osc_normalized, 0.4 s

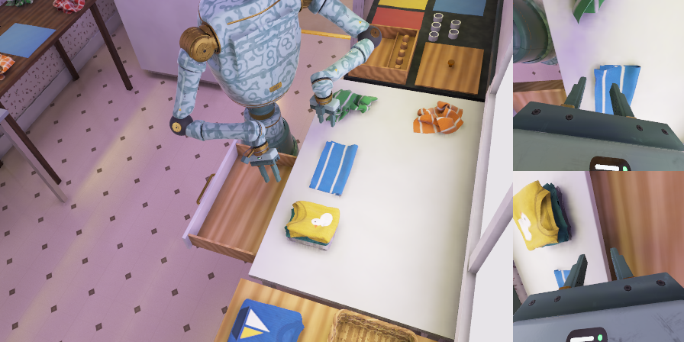R 406 -220 879, 53 -4 -85, -74 -51 -44, 44. L 341 108 923, 10 6 -99, 93 34 11, 44. Base. Camera 1321 -726 2279, -55 27 -79, 56 82 -11

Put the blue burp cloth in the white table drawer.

[0.227, 0.386, -0.020, 0.058, 0.346, 0.070, 0.20, 0.071, -0.039, -0.146, -0.031, 0.022, 0.164, 0.20, 0.000, 0.000, 0.000]
